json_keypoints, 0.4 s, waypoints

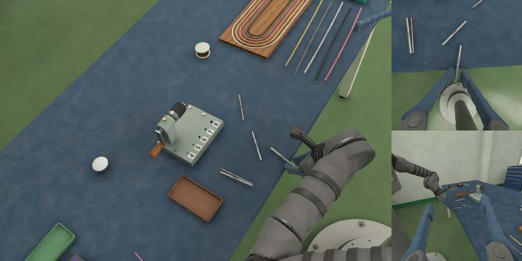R 355 -243 231, 33 94 -7, 94 -32 9, 124. L 406 70 10, 45 -10 -88, -22 -98 0, 17. Camera 280 534 918, 40 -38 -83, -81 -57 -12
{"right": {"points": [314.9, -355.9, 239.8, 286.9, -219.7, 224.7, 422.4, -266.4, 238.1]}, "left": {"points": [351.8, 82.1, 116.6, 402.4, 51.9, 10.5, 410.4, 88.0, 10.5]}}

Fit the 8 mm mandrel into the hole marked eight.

{"right": {"points": [314.9, -356.0, 239.8, 286.9, -219.7, 224.7, 422.4, -266.5, 238.1]}, "left": {"points": [351.4, 81.7, 116.4, 404.2, 60.2, 10.4, 408.5, 79.7, 10.4]}}
